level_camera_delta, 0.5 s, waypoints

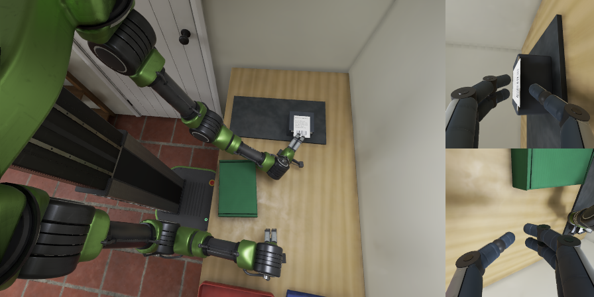R 107 898 -26, 16 85 50, -7 -49 87, 13, tips 0 -15 145, 12 14 147, -12 15 147. L 279 991 407, 61 14 78, -8 99 -11, 26, tips 0 22 145, 12 -21 146, -12 -21 146. Base. Camera 1881, -8 93 35, 100 9 0

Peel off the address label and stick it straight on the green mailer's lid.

R500500500500500500501t500500500i500500500m500500500 L514501516500500500500t500500500i500500500m500501500 B500500500
